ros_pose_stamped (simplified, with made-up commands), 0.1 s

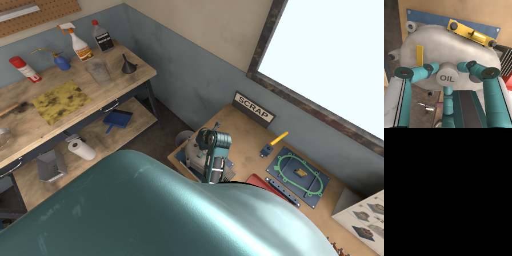R 338 226 142, 0 1 -100, -33 -94 -1, 41, tips 0 -28 152, 25 14 152, -25 15 153. Base. Camera 77 49 864, 36 37 -86, 72 -69 0
pose: {position: {x: 0.3381, y: 0.2259, z: 0.1422}, orientation: {x: -0.986, y: 0.168, z: 0.002, w: 0.003}}
gripper: {position: 0.0406}
thumb: {thumb_x: 0.0000, thumb_y: -0.0282, thumb_z: 0.1525}
index: {index_x: 0.0248, index_y: 0.0143, index_z: 0.1522}
middle: {middle_x: -0.0251, middle_y: 0.0145, middle_z: 0.1526}
base: {forward: 0.0000, left: 0.0000, turn_left: 0.000}

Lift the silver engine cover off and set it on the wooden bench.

pose: {position: {x: 0.3383, y: 0.2260, z: 0.1423}, orientation: {x: -0.986, y: 0.167, z: 0.002, w: 0.003}}
gripper: {position: 0.0034}
thumb: {thumb_x: 0.0000, thumb_y: -0.0082, thumb_z: 0.1435}
index: {index_x: -0.0002, index_y: 0.0003, index_z: 0.1392}
middle: {middle_x: 0.0009, middle_y: -0.0005, middle_z: 0.1385}
